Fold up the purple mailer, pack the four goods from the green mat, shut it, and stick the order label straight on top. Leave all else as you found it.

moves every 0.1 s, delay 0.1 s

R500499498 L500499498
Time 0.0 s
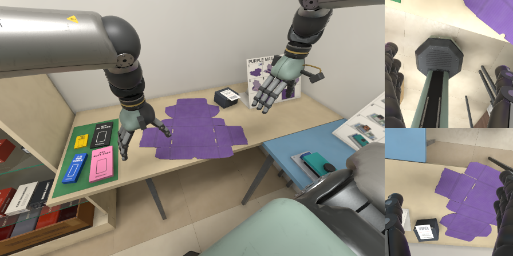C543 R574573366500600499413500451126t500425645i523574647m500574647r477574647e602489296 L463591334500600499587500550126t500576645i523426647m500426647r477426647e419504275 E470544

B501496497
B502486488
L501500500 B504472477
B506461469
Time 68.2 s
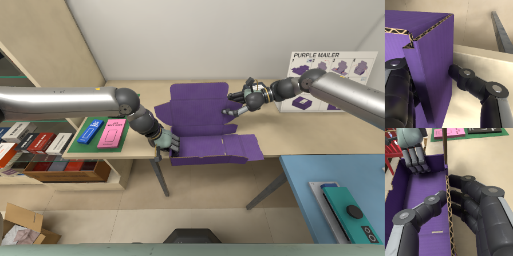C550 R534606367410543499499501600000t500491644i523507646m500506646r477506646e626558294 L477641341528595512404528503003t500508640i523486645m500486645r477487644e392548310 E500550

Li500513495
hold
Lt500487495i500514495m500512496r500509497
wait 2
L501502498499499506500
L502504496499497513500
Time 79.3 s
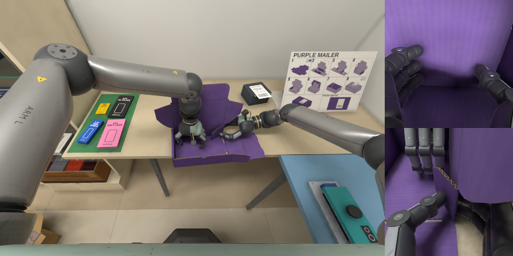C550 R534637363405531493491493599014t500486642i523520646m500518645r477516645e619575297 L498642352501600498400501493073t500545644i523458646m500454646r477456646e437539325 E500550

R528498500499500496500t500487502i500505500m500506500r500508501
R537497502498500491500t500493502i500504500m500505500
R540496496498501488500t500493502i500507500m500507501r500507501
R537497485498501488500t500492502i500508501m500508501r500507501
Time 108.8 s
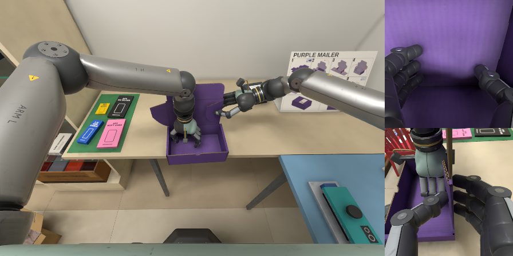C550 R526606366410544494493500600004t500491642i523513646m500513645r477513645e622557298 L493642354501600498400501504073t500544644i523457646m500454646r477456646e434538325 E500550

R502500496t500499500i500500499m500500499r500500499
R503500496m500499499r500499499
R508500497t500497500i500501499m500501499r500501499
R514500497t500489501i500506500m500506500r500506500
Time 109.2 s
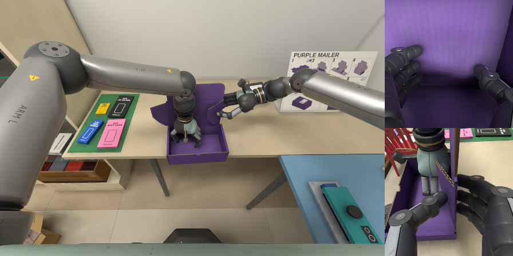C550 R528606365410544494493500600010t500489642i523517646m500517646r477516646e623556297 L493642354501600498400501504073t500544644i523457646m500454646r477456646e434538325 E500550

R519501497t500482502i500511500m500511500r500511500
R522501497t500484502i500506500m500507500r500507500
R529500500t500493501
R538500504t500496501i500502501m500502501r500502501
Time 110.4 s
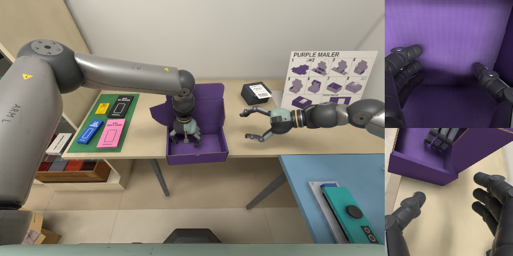C550 R554612348425558531478433571068t500457645i523542647m500542647r477542647e643552258 L493636352502600500400502495070t500543645i523459647m500455646r477458647e430534323 E500550

R484507487516470478500 L489455488501498494500t500489500i500511500m500511500r500511500
R480508491511466476500 L480461488501499490500t500489500i500511500m500511500r500512500
R477507493509464474500e475482560 L467471488500500485500t500495500i500505500m500511500r500505500
R476507493508464473500e466476563 L455482488500500482500t500495500i500504500m500505500r500505500
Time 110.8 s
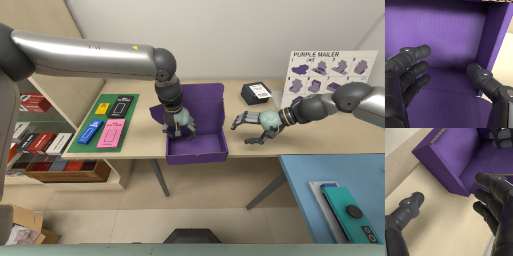C550 R547616343438578510428439533069t500456645i523543647m500543647r477542647e637548276 L485619347516599502402516493048t500533645i523470647m500467646r477469647e408527316 E500550

R472506493507469474500e460476561 L451488490500496479500m500505500
R467505493507475475500e453477558 L453491492499492478500t500496499i500502500m500501500
R459504494507483475500e441476559 L459491496497485476500t500499500i500501500r500501500
R451503496507492476500e430475557 L464491500494478475500t500498500
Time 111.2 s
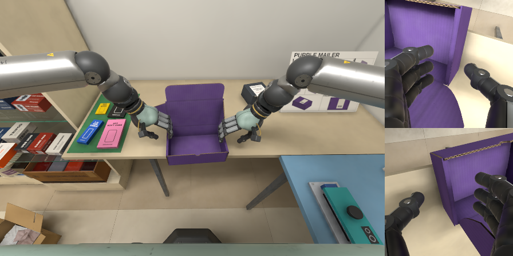C550 R534619341470595501405470495069t500456645i523543647m500543647r477543647e618538301 L467615344547588505414547481041t500530645i523471646m500471646r477471647e376537294 E500550

R451507503505498480500e420473549 L468491505492472475500t500494499i500503500m500503500r500503500
R457515512502500483500e416476539 L472492507490468475500t500499500i500501500m500501500r500501500
R470525522498500487500e424487528 L475491508490466475500t500501500
R481535528496500491500e436506521 L476491509489466475500i500499500r500499500
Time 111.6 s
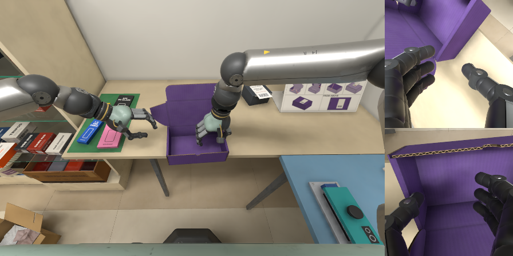C550 R517626346496600503400496492069t500456645i523543647m500543647r477543647e585528318 L455611348570568523455567441038t500528644i523473646m500472646r477473646e361547270 E500550

R490538525497500495500e459518514 L480491513485470476500
R495536517 L485492520481475478500
R499527510500500500500 L493493530475484481500
R501518504499500500500 L499495539468492483500
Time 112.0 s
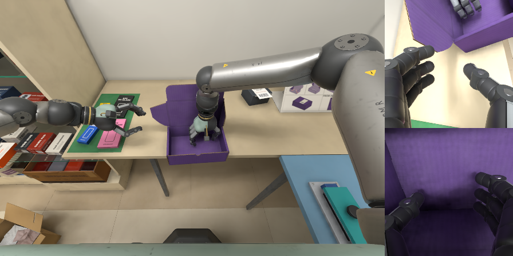C550 R514641354501600499400501492069t500456645i523543647m500543647r477543647e573536323 L447607357578552534502552415040t500529645i523472646m500472646r477472647e359551265 E500550

R500510501 L502497544466499485500
R501509500499501500500r500501500 L504498542468502487500e533500564
R502510500498501500500i500501500e496513502 L505498537472503488500e537501558
R502510499 L504498523484502493500
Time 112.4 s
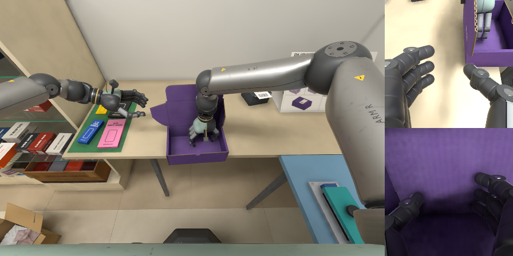C550 R513642355499600497400499492069t500456645i523542647m500542646r477541646e572538324 L449606376590544507507502400040t500529645i523472646m500472646r477472647e372551291 E500550

R502510499m500502500r500503501
hold
Ri500502499
Ri500502500 L501500501500500500500
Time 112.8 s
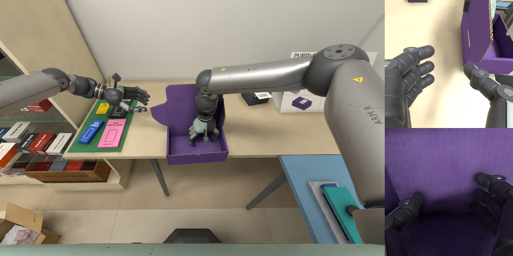C550 R513642356500600498400499492069t500456645i523542646m500542646r477541646e572539324 L449606377590544507507501400040t500529645i523472646m500472646r477472647e374551294 E500550

Rm500503501r500504502
R502510499i500500501 L512500500
Rt500499501i500499500r500505502 L529499498t500501500i500499500m500499500r500499500
L533499490500499500500t500502500i500498500r500498500
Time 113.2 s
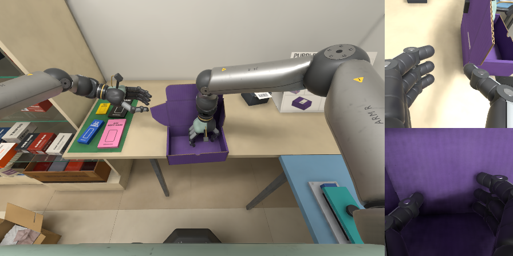C550 R513642356499600498400499492069t500456645i523544647m500542646r477541646e573539324 L454606376590543506507500400040t500530645i523472646m500472646r477472647e375552295 E500550

Rm500504501 L525500480
Rr500505501 L516500474i500499500m500499500r500499500
Rr500506501 L516499473
Rm500504500 L521500476
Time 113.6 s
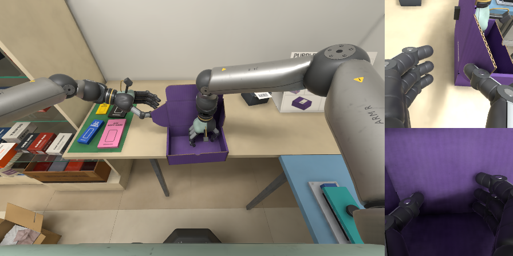C550 R514642356499600498400499492069t500456645i523543646m500542647r477541646e573539324 L463606367590544507508501400041t500530644i523471647m500471646r477470647e371554289 E500550

L525500481t500502501
Rr500507501 L528500486t500501501e501500504
R502511499498500499500m500504500 L530499491t500497500i500503500m500502500r500503500
Rr500507501 L526499496t500490498i500506499m500506499r500506499
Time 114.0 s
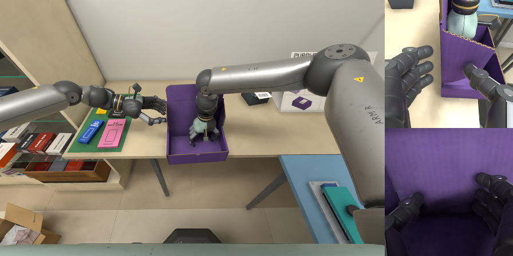C550 R513642356500600498400500493070t500456645i523543646m500544647r477542646e572539324 L474606360590544507507500400040t500528644i523471647m500471646r477471647e371554289 E500550

L519500499t500481494i500511498m500511498r500511498
L512500502t500476491i500514496m500514496r500514496
Rt500498500m500501500r500508501 L508500503t500483493i500512497m500511497r500511497
L507500502t500489496i500512497m500511497r500511497
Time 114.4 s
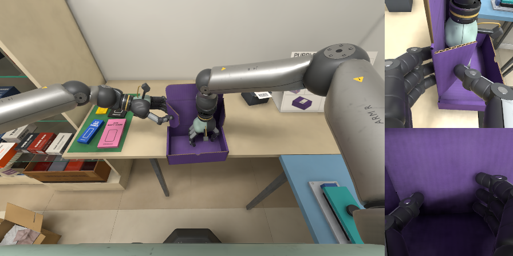C550 R514642356500600498400500493071t500456645i523543646m500545646r477542646e572538324 L479606361590544508508500400013t500510639i523479645m500479644r477480644e373555292 E500550

L507500501t500495499m500509498
Rm500501501r500509502 L507499501t500492498i500513497m500513497r500512497
Rm500500501 L507499501t500491498r500511498
L507500500t500491497i500511497m500511498r500511498
